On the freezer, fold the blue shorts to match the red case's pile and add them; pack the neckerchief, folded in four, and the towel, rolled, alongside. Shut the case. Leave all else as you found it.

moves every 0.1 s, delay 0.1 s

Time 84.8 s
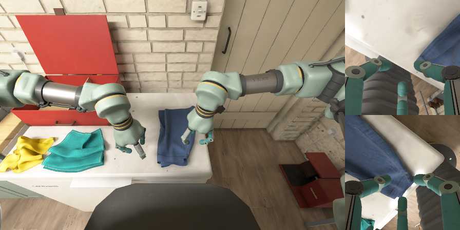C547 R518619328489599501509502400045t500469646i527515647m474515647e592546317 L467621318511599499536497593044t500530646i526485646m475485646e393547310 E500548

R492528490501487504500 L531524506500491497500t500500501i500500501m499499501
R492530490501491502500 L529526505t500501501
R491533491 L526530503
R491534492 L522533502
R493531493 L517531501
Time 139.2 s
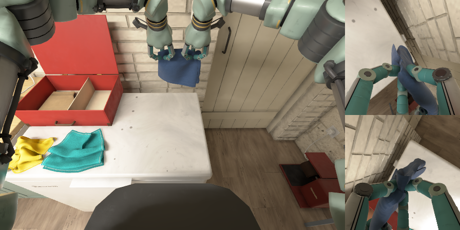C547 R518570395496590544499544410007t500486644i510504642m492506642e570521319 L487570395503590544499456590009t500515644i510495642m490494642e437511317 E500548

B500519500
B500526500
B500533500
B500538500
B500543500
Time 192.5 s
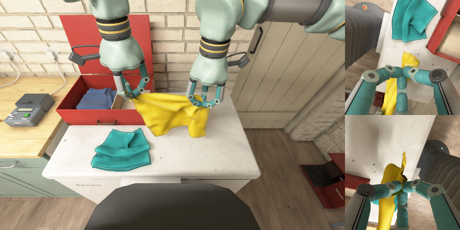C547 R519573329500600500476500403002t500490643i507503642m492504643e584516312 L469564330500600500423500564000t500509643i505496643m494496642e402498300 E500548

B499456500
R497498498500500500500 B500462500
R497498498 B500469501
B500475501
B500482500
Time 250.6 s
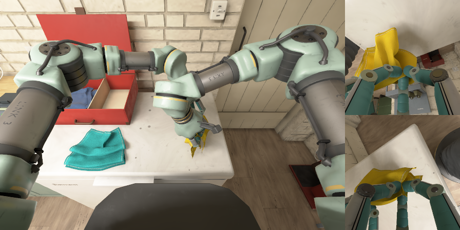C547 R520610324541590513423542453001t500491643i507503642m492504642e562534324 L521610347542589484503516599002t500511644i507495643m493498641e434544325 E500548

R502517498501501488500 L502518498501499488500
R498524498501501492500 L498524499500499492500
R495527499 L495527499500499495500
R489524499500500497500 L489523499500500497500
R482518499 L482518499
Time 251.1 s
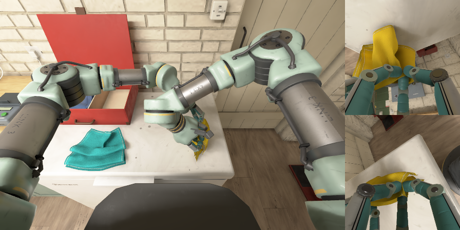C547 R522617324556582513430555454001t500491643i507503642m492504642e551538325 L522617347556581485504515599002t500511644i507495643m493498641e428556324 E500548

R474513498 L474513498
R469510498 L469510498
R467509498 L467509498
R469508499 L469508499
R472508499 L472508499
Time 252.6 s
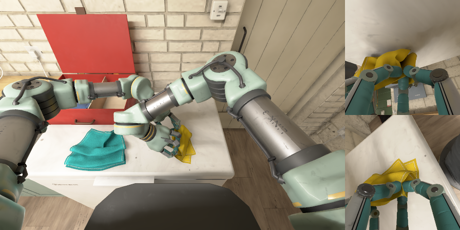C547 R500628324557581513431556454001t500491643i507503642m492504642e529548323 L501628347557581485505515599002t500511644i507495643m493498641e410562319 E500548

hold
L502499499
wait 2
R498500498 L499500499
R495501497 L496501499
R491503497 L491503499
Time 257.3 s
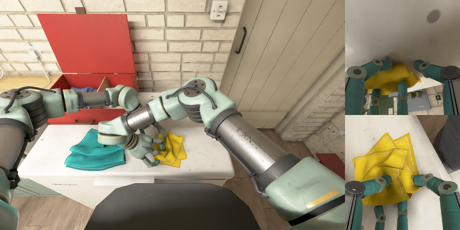C547 R481642324550586513427550454043t500471647i525515647m475515647e515560318 L482642348550585485504515599043t500529647i525486646m474485646e402566314 E500548

R499497497 L499497500
R498496497500500501500 L498497500
R496492497500500503500 L497495500
R493486497500499507500 L495492500
R492478496500499511500 L493489500
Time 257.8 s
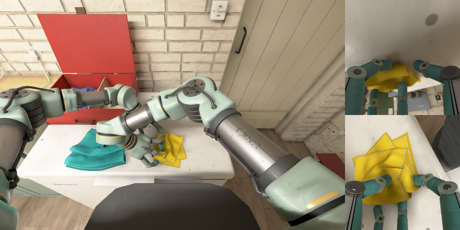C547 R480641323549586513426549454043t500471647i525515647m475515647e515560318 L480641348550585485504515599043t500529647i525486646m474485646e401566314 E500548

R494472495500498514500 L490486501
R503467494498496516500 L488484501e493489498
R513465493497494517500 L487483501
R526465493496492518500 L487483501502500503500
R535467492496491518500 L487483501502500505500
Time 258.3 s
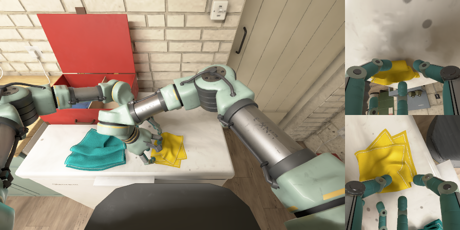C547 R479630321532594513421534450043t500471647i525515647m475515647e527554323 L476636349550585485504515599043t500529647i525486646m474485646e398562313 E500548

R542470493496491518500 L487483501503500507500
R546474493496491517500 L487483502503500508500
R547480495496491514500 L488483502504500508500
R546485497496491511500 L488483501503500508500
R546490498496490506500 L488483501503500508500
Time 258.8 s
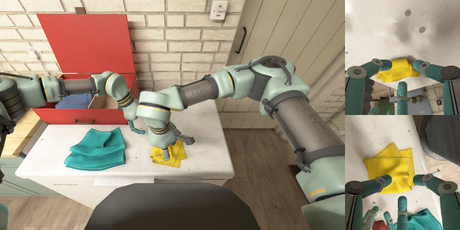C547 R494619319506599510422511438043t500471647i525515647m475515647e558551326 L470630350542590488503512599043t500529647i525486646m474485646e395554312 E500548

R546492498497490503500 L488483501503500509500
R548493499497489500500 L488484502503500509500
R550493499497490499500 L489484502504500508500
R552494500497490499500 L489484502504500508500
R554494499497490499500 L489484501504500508500
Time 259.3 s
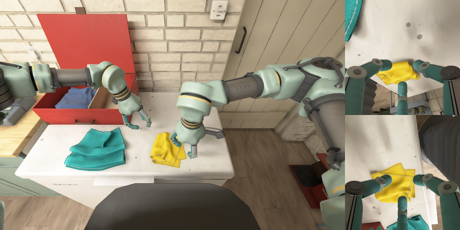C547 R513616319500600506432504427043t500471647i525515647m475515647e582549321 L464623352532595493501507600043t500529647i525486646m474485646e395546312 E500548

R556495500498490500500 L489484502503500508500
R558496500498490500500 L490485501503500508500
R557497500498490499500 L491486502503500508500
R554497500497491499500 L492487502503500508500
R546498500498492499500 L493489501502499507500
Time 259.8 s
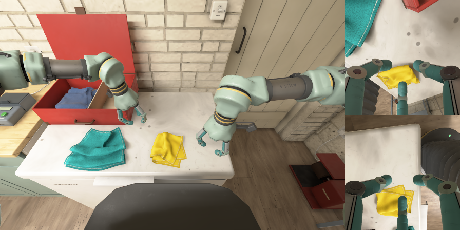C547 R535614319499600502443501418043t500471647i525515647m475515647e605546309 L459618353521598497501503600043t500529647i525486646m474485646e395539311 E500548

R536498501498494500500 L494492500502499505500
R522499500
R511499500 L497497499
hold
hold
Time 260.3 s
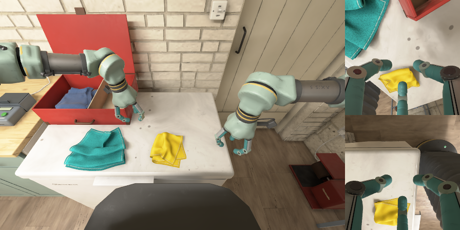C547 R549614320499600499450499414043t500471647i525515647m475515647e616545300 L457615354514599500500500600043t500529647i525486646m474485646e396535311 E500548

hold
L500499499
hold
hold
R498498499
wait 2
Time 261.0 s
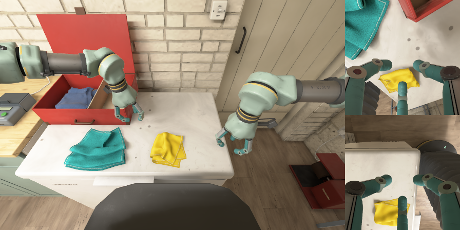C547 R550614320500600499450499414043t500471647i525515647m475515647e616544300 L457615354514599500500500600043t500529647i525486646m474485646e396535311 E500548

hold
hold
L502498498500504500500
L503498498501507501500
L505499498501512501500
L507499497501515501500
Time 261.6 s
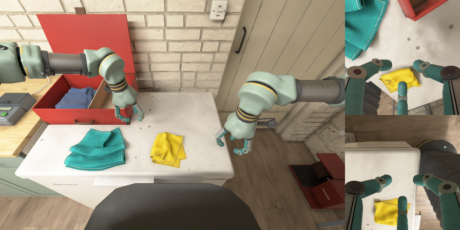C547 R549614320500600499450499414043t500471647i525515647m475515647e616544300 L457615354514599500503500600043t500529647i525486646m474485646e396535311 E500548

L508500496501518501500
L509500496502520501500
L509500496502521501500
L509500496502521501500t500501500
L510500496501521501500
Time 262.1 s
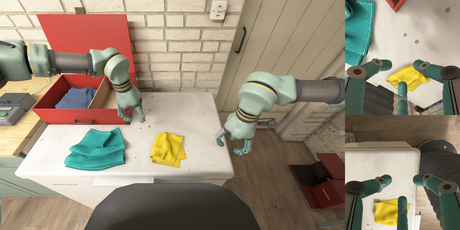C547 R549614320500600499450499414043t500471647i525515647m475515647e616544300 L460615353512599498528498596043t500529647i525486646m474485646e399535313 E500548

L510500496501522501500
L509501496502522501500
L509501495502522501500i501499500m499500500
L509502495502521501500
L509502495502521501500
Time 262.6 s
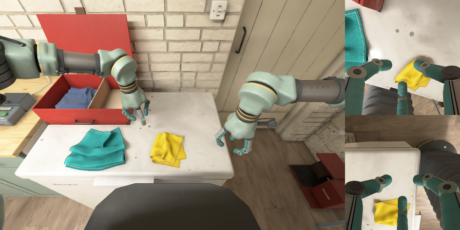C547 R549614320500600499450499414043t500471647i525515647m475515647e616544300 L464616351510599497556497583043t500530647i525486646m474485646e404534315 E500548

L509502495502521501500
L509503495501522501500m500499500
L509503496501522501500
L509503496501521501500
L509503495502521501500e514497505
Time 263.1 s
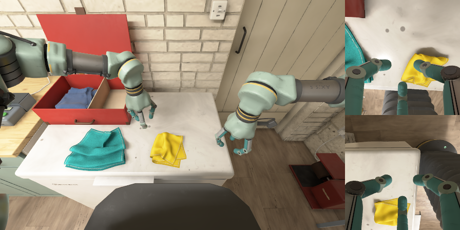C547 R549614320500600499450499414043t500471647i525515647m475515647e616544300 L468618350507600496578497562045t500530647i526485646m474485646e408534317 E500548

L509503495502521501500t500501500e514498505
L509503495502521501500
L509504495502522501500m499500500
L508505495502522501500
L508505495502522501500i501499500
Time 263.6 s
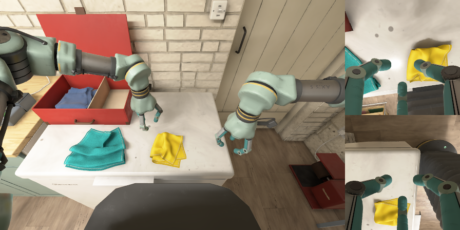C547 R549614320500600499450499414043t500471647i525515647m475515647e616544300 L472619349505600497593497536045t500531647i526485646m474484647e412533319 E500548

L508505495501521501500
L508505495501521501500
L508505495501521501500
L509505495502521501500t500501500
L509505495502521501500
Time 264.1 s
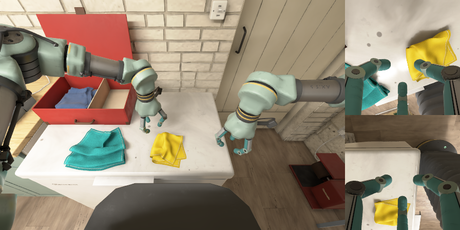C547 R549614320500600499450499414043t500471647i525515647m475515647e616544300 L476622347502600498600498505047t500531647i527484646m473484647e417533320 E500548

L508506494502522501500
L508506494502522501500
L507507494501521501500
L508509494501521500500
L508512495500521500500
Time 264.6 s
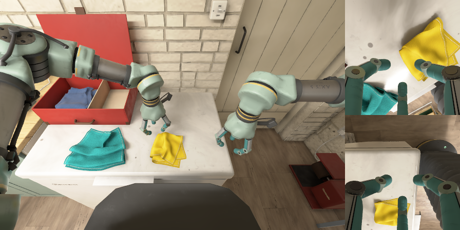C547 R549614320500600499450499414043t500471647i525515647m475515647e616544300 L479625345500600500597500475047t500532647i527484646m473484647e421534322 E500548

L508515495500522500500
L507517495500522500500
L507517494500521500500
L507517494500519499500
L505514495500516500500
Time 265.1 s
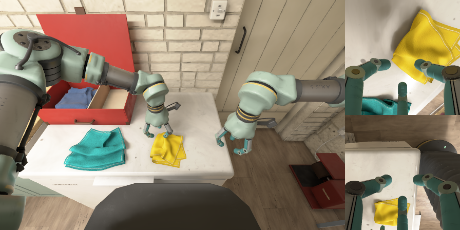C547 R549614320500600499450499414043t500471647i525515647m475515647e616544300 L483631344500600500584500446047t500532647i527484646m473484647e425537323 E500548

L504511496500512500500
L502506498
hold
L499500499500501499500
hold
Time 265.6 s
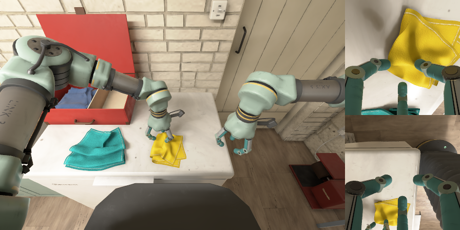C547 R549614320500600499450499414043t500471647i525515647m475515647e616544300 L485636343500600500575500433047t500532647i527484646m473484647e427540324 E500548

hold
hold
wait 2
L498499498
hold
hold
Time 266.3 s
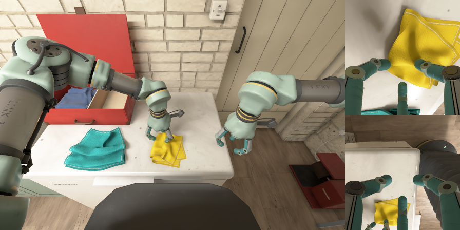C547 R549614320500600499450499414043t500471647i525515647m475515647e616544300 L485636343500600499574499433047t500532647i527484646m473484647e427540324 E500548

hold
hold
L499504498
L498510497
L498515497
R499499499 L498517498
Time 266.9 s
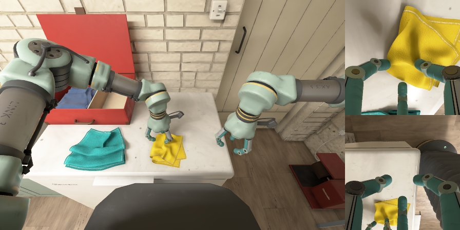C547 R549614320500600499450499414043t500471647i525515647m475515647e616544300 L484638342500600499574499433047t500532647i527484646m473484647e427541324 E500548

L499515499
L499513499
L499510499
L499507498
L499504498
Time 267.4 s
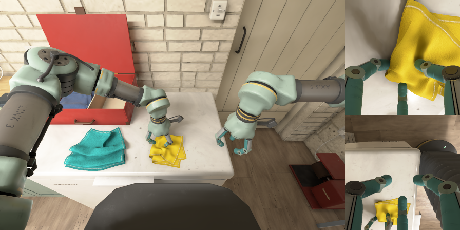C547 R549614320500600499450499414043t500471647i525515647m475515647e616544300 L484644342500600499574499433047t500532647i527484646m473484647e427546324 E500548

hold
hold
Lm499500500
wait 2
Lt500498500i496502499m504502499
Lt500491498i488507496m512507496
Lt500485495i481511492m519511492
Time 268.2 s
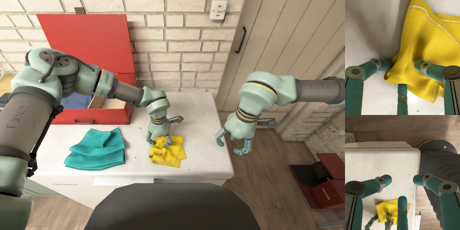C547 R549614320500600499450499414043t500471647i525515647m475515647e616544300 L484644342501600499574499433045t500531646i526485646m474485646e428546325 E500548

Lt500485495i482511492m518510492
Lt500488496i486508494m514508494
Lt500496500i496503500m504502500
Lt500499501i500500502m500500502
Lt500502502i502499502m498499503
Lt500502502i502498502m498499503
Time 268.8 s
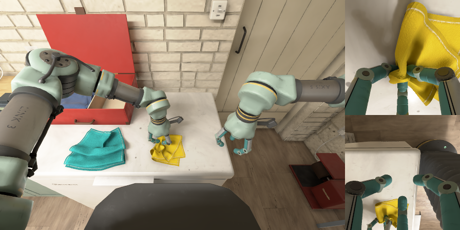C547 R549614320500600499450499414043t500471647i525515647m475515647e616544300 L484645342500600499574499433011t500515642i511494642m489494641e428547325 E500548

Lt500503502i503498502m497498502
Lt500499501i498501500m502501500
L499500499t500497500i496502499m504502499
Lt500492497i489506494m511506494
Lt500488495i485509491m515509491
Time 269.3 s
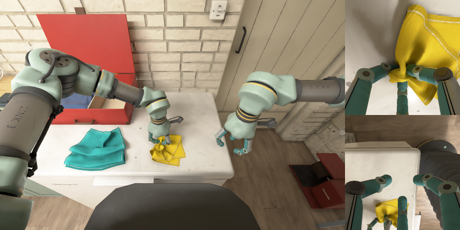C547 R549614320500600499450499414043t500471647i525515647m475515647e616544300 L484645342500600499574499433011t500515644i511494643m489493643e428547325 E500548

Lt500484492i480511486m520512486
Li481510488
Lt500484491i477512484m522512484
Lt500483490i476513483m523513483
Li476513482m523513482
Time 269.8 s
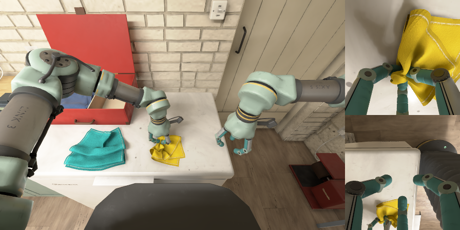C547 R549614320500600499450499414043t500471647i525515647m475515647e616544300 L484645342500600499574499433005t500511643i510496643m492495642e428547325 E500548

Lt500483490i475513482
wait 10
L501495498
L502488496
L504479495
L504471494t500482489i475513481
L503465494501498500500
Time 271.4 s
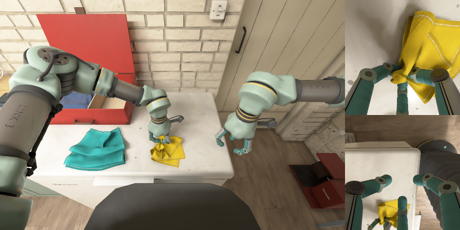C547 R549614320500600499450499414043t500471647i525515647m475515647e616544300 L485642341500600500574499433004t500510643i510496643m492495643e428545324 E500548

L503461494501495500500
L502459495500491500500
L501459495499489500500
L501459497499487500500
L500461497500486500500
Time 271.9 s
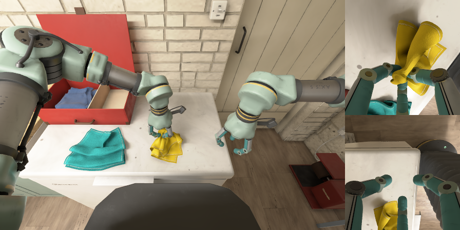C547 R549614320500600499450499414043t500471647i525515647m475515647e616544300 L486627340500600500580500439004t500510643i510496643m492495643e426534323 E500548

L499462498500484500500
L498464499500482500500
L496465501500480500500
L494467501500478500500
L493468502500478500500m523514482
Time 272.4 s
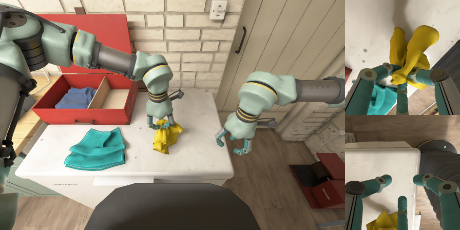C547 R549614320500600499450499414043t500471647i525515647m475515647e616544300 L486612340500600500591500459004t500510643i510496643m492495642e424525320 E500548

L492469503500478500500
L491471504500480500500e495483493
L491474504500481500500
L491479504500484501500
L493484503500488500500
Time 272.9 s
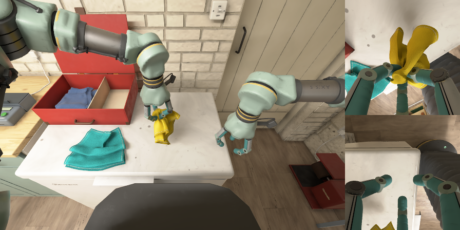C547 R549614320500600499450499414043t500471647i525515647m475515647e616544300 L483600341500600500599500488004t500510643i510496643m492495643e421518317 E500548

L495490501500492500500
hold
hold
hold
L499499499
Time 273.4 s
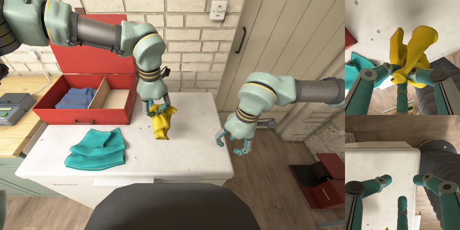C547 R549614320500600499450499414043t500471647i525515647m475515647e616545300 L482596342500600500600500500004t500510643i510496643m492495643e420515316 E500548

hold
hold
hold
hold
hold
